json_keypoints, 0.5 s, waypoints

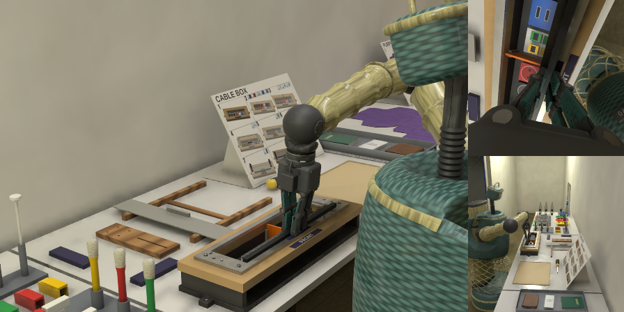R 421 28 97, 8 2 -100, -96 -27 -9, 11. Base. Camera -621 964 698, 77 -57 -30, -60 -80 -2
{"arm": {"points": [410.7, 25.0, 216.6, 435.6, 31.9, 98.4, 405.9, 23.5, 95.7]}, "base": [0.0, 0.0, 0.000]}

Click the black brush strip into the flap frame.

{"arm": {"points": [423.8, 30.1, 217.2, 432.9, 32.1, 97.1, 413.1, 26.6, 97.3]}, "base": [0.1, 0.1, 0.000]}
